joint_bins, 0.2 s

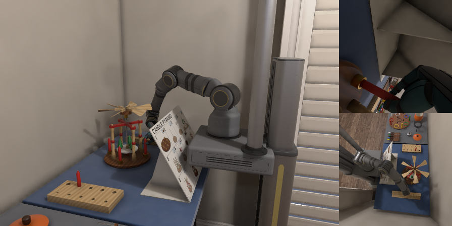R joints 16 69 -20 77 55 104 125, 432 -42 94, 36 81 -47, -91 42 1, 2, tips 13 30 104, 14 51 105, 5 38 53. Torso joints 587. Base. Camera -5 1032 537, 27 -93 -25, -96 -28 0

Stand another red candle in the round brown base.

130 133 129 124 129 128 127 0 129 136 124 129 121 124 128 128 129 128 128 128 128
